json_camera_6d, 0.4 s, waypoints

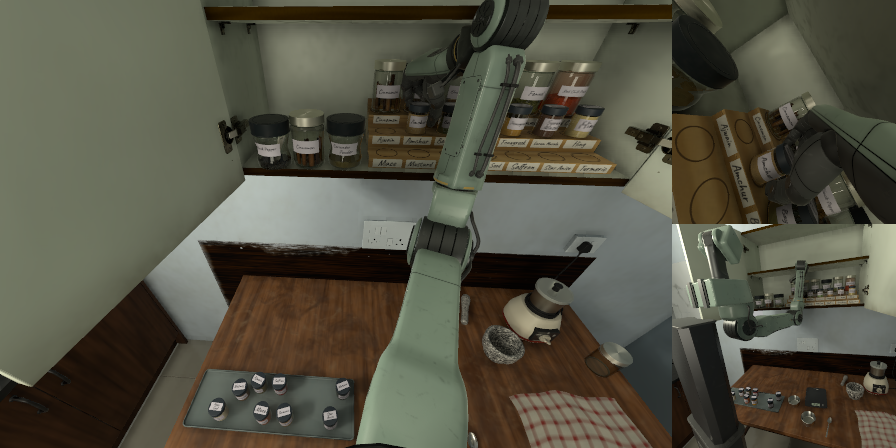R 204 -276 600, 20 37 91, -49 -77 42, 41, tips 19 15 149, 19 97 150, 8 53 90, -13 49 79. Base. Head 24 38. Camera 1004, 0 -79 -62
{"arm": {"position": [0.204, -0.276, 0.600], "rotation": [-0.850, 0.527, -0.029, -0.489, -0.766, 0.418], "gripper": 0.041, "thumb": [0.019, 0.015, 0.149], "index": [0.019, 0.097, 0.150], "middle": [0.008, 0.053, 0.090], "ring": [-0.013, 0.049, 0.079]}, "base": [0.000, 0.000, 0.000], "head": [0.415, 0.664]}

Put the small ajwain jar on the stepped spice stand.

{"arm": {"position": [0.157, -0.234, 0.566], "rotation": [-0.848, 0.529, -0.026, -0.508, -0.798, 0.324], "gripper": 0.041, "thumb": [0.020, 0.015, 0.148], "index": [0.019, 0.098, 0.150], "middle": [0.007, 0.053, 0.089], "ring": [-0.013, 0.049, 0.079]}, "base": [0.000, 0.000, 0.000], "head": [0.415, 0.664]}
